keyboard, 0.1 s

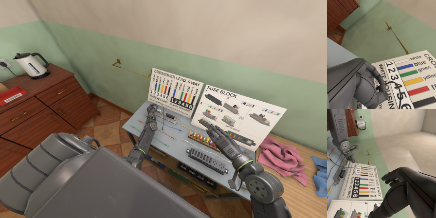R 233 456 212, 11 63 77, -70 -49 51, 81, tips 13 -10 103, 18 89 104, 3 90 105, -11 90 102, -24 88 86. L -56 615 559, 60 -9 80, 77 -23 -60, 0, tips 15 -33 90, 16 -45 92, 6 -38 53, -9 -36 47, -19 -35 43. Base. Head 29 50. Camera 700, 0 77 64, 100 0 0

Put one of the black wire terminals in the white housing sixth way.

L> d4 f2 s2
